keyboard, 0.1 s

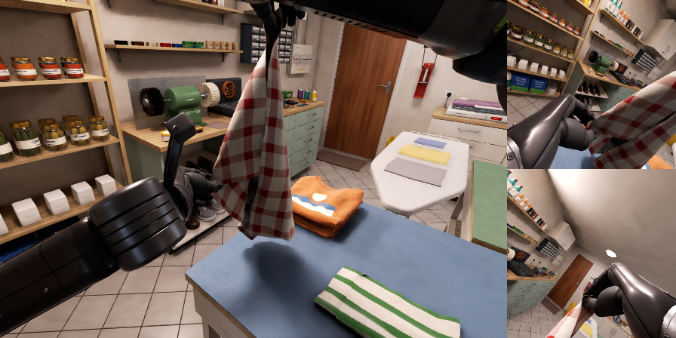R 32 -49 458, 25 59 77, 19 -81 56, 0, tips 16 38 125, 22 51 126, 3 49 126, -13 47 122, -28 49 109. L -64 228 399, 60 44 67, 75 0 -67, 0, tips 16 -43 122, 21 -58 125, 4 -58 124, -12 -54 122, -28 -56 110. Base. Head -20 20. Camera 1346, 2 43 90, 100 -4 0

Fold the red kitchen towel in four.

-
